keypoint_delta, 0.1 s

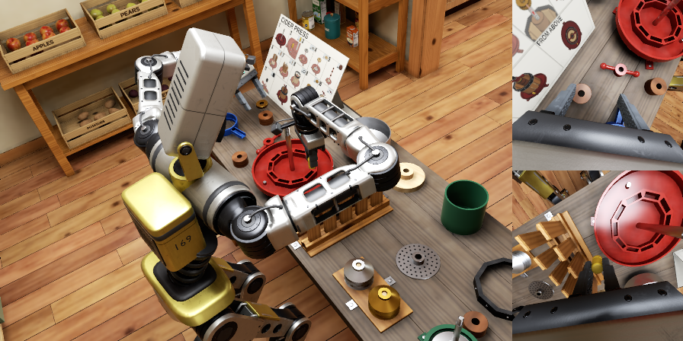R 8 959 1008, 0 100 0, -29 0 96, 18. L -164 1022 1409, 40 85 -35, -65 0 -76, 76. Base. Camera 1139, -11 69 71, 99 16 0

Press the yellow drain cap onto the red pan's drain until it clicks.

R454517519496501518503501482 L504527507528496504506495520
